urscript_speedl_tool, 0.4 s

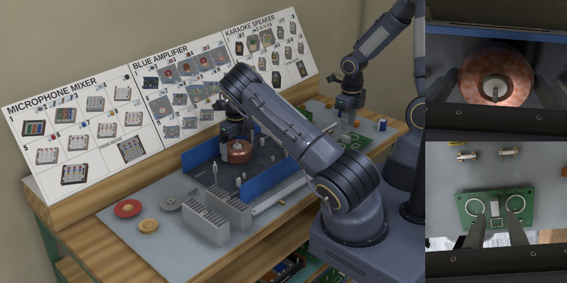R 414 794 1386, 0 100 0, 74 0 67, 31. L 32 838 1326, 0 100 -1, 75 0 66, 110. Base. Camera 1730, -3 51 86, 100 6 0

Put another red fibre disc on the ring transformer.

speedl(in_tool([0.000, 0.000, 0.000, 0.00, 0.00, 0.00]), a=5) # right
rq_move(184) # right
speedl(in_tool([0.000, -0.003, -0.072, 0.00, 0.00, 0.00]), a=5) # left
rq_move(0) # left
set_base([0.000, 0.000, 0.000])
